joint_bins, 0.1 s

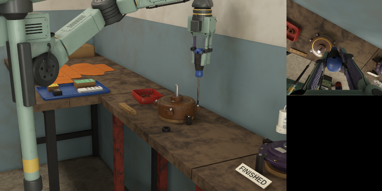R joints -10 117 85 76 64 101 -75, 695 -299 1024, -1 0 -100, 8 -100 0, 31. Torso joints 603. Base. Camera -400 -1068 1282, 69 66 -28, 69 -72 0

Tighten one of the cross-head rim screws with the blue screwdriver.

127 125 124 129 132 130 83 46 128 128 128 128
